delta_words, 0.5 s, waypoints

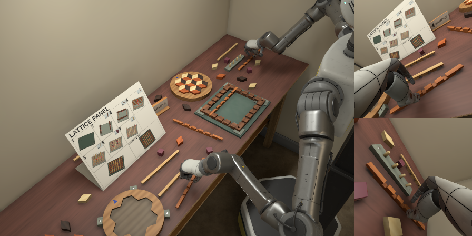R 449 1125 1653, 22 91 35, -79 -5 61, 9, tips 16 33 134, 16 69 136, 7 47 80, -11 43 72. L 35 1109 731, -5 100 3, 89 6 -45, 15, tips 15 -28 134, 16 -72 136, 7 -47 80, -11 -44 71. Base. Camera 1966, -1 71 70, 100 2 0

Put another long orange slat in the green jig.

R down 22 near 1 tipaway 0 close 9t501507500i501492500m499500500r501500500 L right 0 close 1t500500500i500500500m499500499r500500500 B500500500
